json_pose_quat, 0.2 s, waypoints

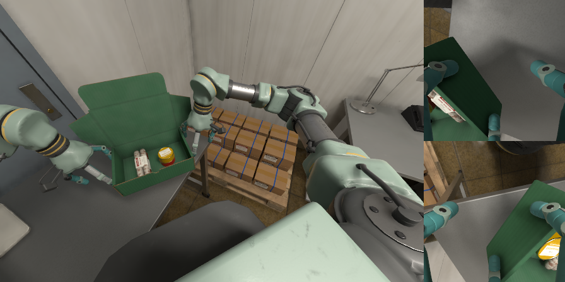R 486 -146 193, -1 21 -98, 0 98 21, 103, tips 0 -59 146, 51 30 147, -52 30 146. L 488 189 195, 0 -21 -98, 0 98 -21, 103, tips 0 60 147, 52 -30 147, -52 -30 147. Base. Camera 99 -33 648, 60 -28 -75, -42 -91 0
{"right": {"position": [0.486, -0.146, 0.193], "rotation": [0.003, 0.000, -0.994, -0.105], "gripper": 0.103, "thumb": [0.000, -0.059, 0.146], "index": [0.051, 0.030, 0.147], "middle": [-0.052, 0.030, 0.146]}, "left": {"position": [0.488, 0.189, 0.195], "rotation": [0.001, 0.002, -0.994, 0.105], "gripper": 0.103, "thumb": [0.000, 0.060, 0.147], "index": [0.052, -0.030, 0.147], "middle": [-0.052, -0.030, 0.147]}, "base": [0.000, 0.000, 0.000]}

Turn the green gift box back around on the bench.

{"right": {"position": [0.485, -0.138, 0.194], "rotation": [0.000, 0.000, -0.995, -0.104], "gripper": 0.114, "thumb": [0.000, -0.060, 0.146], "index": [0.050, 0.048, 0.144], "middle": [-0.052, 0.041, 0.145]}, "left": {"position": [0.488, 0.182, 0.197], "rotation": [0.001, 0.002, -0.995, 0.104], "gripper": 0.119, "thumb": [0.000, 0.060, 0.146], "index": [0.057, -0.050, 0.143], "middle": [-0.055, -0.040, 0.145]}, "base": [0.004, -0.004, 0.018]}
